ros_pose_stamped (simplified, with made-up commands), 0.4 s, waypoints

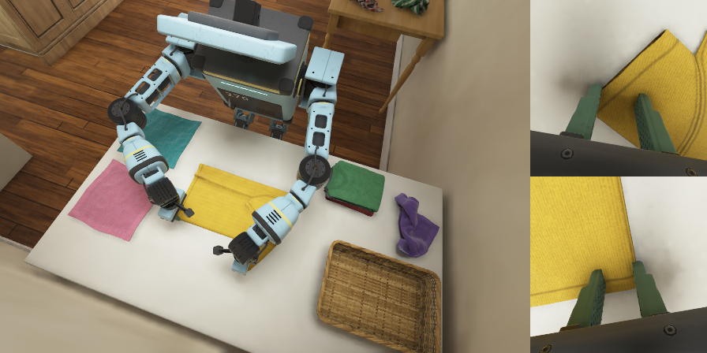R 583 -120 17, -1 0 -100, 100 0 -1, 30. L 667 178 18, 0 -1 -100, -100 1 0, 37. Base. Camera 810 249 969, -45 -10 -88, -31 95 5
right_pose: {position: {x: 0.5827, y: -0.1198, z: 0.0168}, orientation: {x: -0.707, y: -0.707, z: 0.002, w: 0.003}}
right_gripper: {position: 0.0302}
left_pose: {position: {x: 0.6673, y: 0.1782, z: 0.0175}, orientation: {x: 0.703, y: -0.711, z: 0.002, w: 0.005}}
left_gripper: {position: 0.0367}
base: {forward: 0.0000, left: 0.0000, turn_left: 0.000}

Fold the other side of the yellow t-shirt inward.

right_pose: {position: {x: 0.5823, y: -0.1200, z: 0.0125}, orientation: {x: -0.707, y: -0.707, z: 0.002, w: 0.003}}
left_pose: {position: {x: 0.6673, y: 0.1782, z: 0.0126}, orientation: {x: 0.706, y: -0.708, z: 0.002, w: 0.005}}
left_gripper: {position: 0.0336}
